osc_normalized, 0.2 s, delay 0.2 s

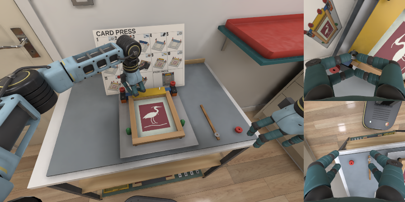R 336 -325 152, 0 1 -100, -13 99 1, 70, tips 19 -43 131, 19 43 131, -19 43 131, -19 -43 131. L 559 130 75, 0 3 -100, -71 -71 -2, 9, tips 19 11 110, 19 -14 110, -19 -7 108, -19 6 108. Base. Head 5 50. Camera 130 5 534, 64 6 -77, 9 -100 0

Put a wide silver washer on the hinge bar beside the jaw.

[0.000, 0.000, 0.000, 0.000, 0.000, 0.000, -0.25, 0.000, 0.000, 0.000, 0.000, 0.000, 0.000, 0.000, 0.000, 0.000, 0.000, 0.000, 0.000, 0.001, -0.002, -0.047, 0.000, 0.000, 0.000, 1.00, 0.000, 0.000, 0.000, 0.000, 0.000, 0.000, 0.000, 0.000, 0.000, 0.000, 0.000, 0.000, 0.000, 0.000, 0.000, 0.000, 0.000]
